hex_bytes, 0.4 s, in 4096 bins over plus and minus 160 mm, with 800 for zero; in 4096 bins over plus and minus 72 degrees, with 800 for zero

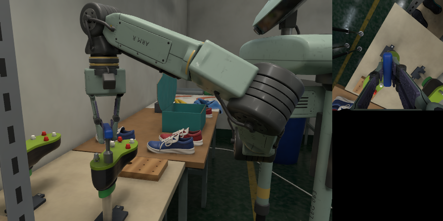R -136 173 570, 0 100 0, -95 -1 -33, 16. Camera 420, 0 21 98, 100 0 0

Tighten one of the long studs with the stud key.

8018008007FE7FFCEAFF6
